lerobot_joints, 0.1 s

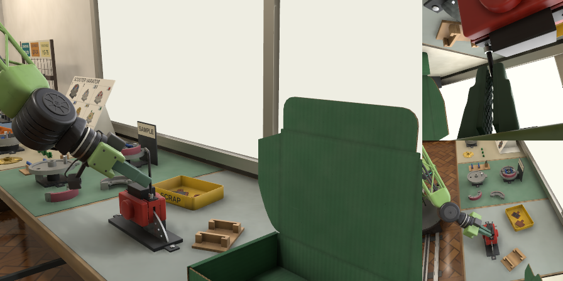R joints 13 40 98 92 32 -122, 1030 -92 119, 69 38 -61, -48 88 0, 5. Torso joints 538. Base. Camera 1285 -922 395, -15 97 -21, 99 15 -2
{"j1.pos": 12.9, "j2.pos": 40.1, "j3.pos": 97.6, "j4.pos": 92.4, "j5.pos": 31.6, "j6.pos": -121.5, "grip.pos": 4, "t1.pos": 538.4, "forward.pos": 0.0, "left.pos": 0.0, "turn_left.pos": 0.0}

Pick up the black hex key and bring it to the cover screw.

{"j1.pos": 12.8, "j2.pos": 40.1, "j3.pos": 97.4, "j4.pos": 91.5, "j5.pos": 31.2, "j6.pos": -120.7, "grip.pos": 24, "t1.pos": 538.3, "forward.pos": 0.0, "left.pos": -0.1, "turn_left.pos": 0.0}
